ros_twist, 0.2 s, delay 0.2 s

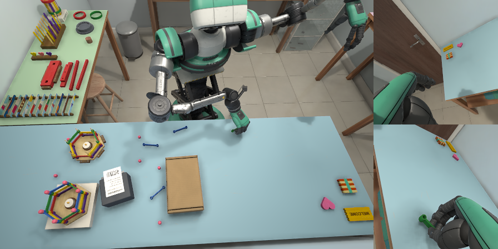R 439 41 35, 0 0 -100, 93 37 0, 0, tips 18 44 123, 23 58 124, 5 54 124, -12 51 119, -28 65 110. L 360 459 399, 1 0 -100, -100 0 -1, 96, tips 15 12 123, 21 -106 124, 4 -106 125, -13 -107 122, -28 -104 102. Base. Camera 768 -404 912, -44 19 -88, 37 93 1

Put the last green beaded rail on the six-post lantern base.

right_twist: {linear: {x: 0.045, y: -0.228, z: 0.058}, angular: {x: 0.00, y: -0.01, z: -0.17}}
right_gripper: {position: 0.000}
right_thumb: {thumb_x: 0.000, thumb_y: 0.000, thumb_z: 0.000}
right_index: {index_x: 0.000, index_y: 0.000, index_z: 0.000}
right_middle: {middle_x: 0.000, middle_y: 0.000, middle_z: 0.000}
right_ring: {ring_x: 0.000, ring_y: 0.000, ring_z: 0.000}
right_little: {little_x: 0.000, little_y: 0.000, little_z: 0.000}
left_twist: {linear: {x: 0.000, y: 0.000, z: 0.000}, angular: {x: 0.00, y: 0.00, z: 0.00}}
left_gripper: {position: 0.096}
left_thumb: {thumb_x: 0.000, thumb_y: 0.000, thumb_z: 0.000}
left_index: {index_x: 0.000, index_y: 0.000, index_z: 0.000}
left_middle: {middle_x: 0.000, middle_y: 0.000, middle_z: 0.000}
left_ring: {ring_x: 0.000, ring_y: 0.000, ring_z: 0.000}
left_little: {little_x: 0.000, little_y: 0.000, little_z: 0.000}
cmd_vel: {linear: {x: 0.000, y: 0.000}, angular: {z: 0.00}}
